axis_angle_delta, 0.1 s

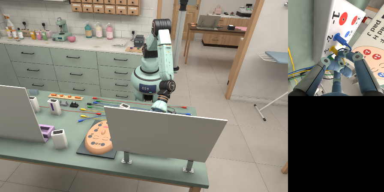R 635 86 83, 74 -22 -63, 60 -18 78, 20, tips 0 28 101, 7 10 145, -9 10 146. Base. Camera 1378 95 755, -84 -8 -54, -12 99 4

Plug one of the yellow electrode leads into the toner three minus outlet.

position: 0.5 -0.4 -0.3; rotation: 0.03 0.99 0.13 0.6; gripper: 0.3; thumb: 0.0 0.0 0.0; index: -0.8 -0.9 -0.5; middle: 0.9 -0.9 -0.5
base: 0.0 0.0 0.0
